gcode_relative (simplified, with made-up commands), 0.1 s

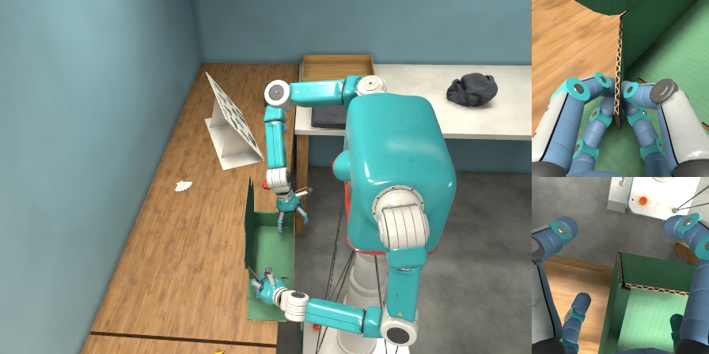R 286 -136 881, -25 -5 -97, 52 84 -18, 120, tips 0 -51 123, 52 0 123, 0 82 115, -51 0 123. L 394 144 861, 62 -65 -43, -32 -71 63, 0, tips 0 5 121, 8 0 121, 0 -8 122, -7 0 122. Base. Camera 249 984 2102, 9 -74 -67, -100 -8 -4

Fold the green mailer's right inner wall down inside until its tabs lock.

T1 G91 G1 X4.3 Y3.6 Z13.8 A0.0 B-2.7 C-0.9 S93.8
T1 M100 (middle) 0.0 -4.1 0.5
T2 G91 G1 X-0.2 Y0.8 Z-0.6
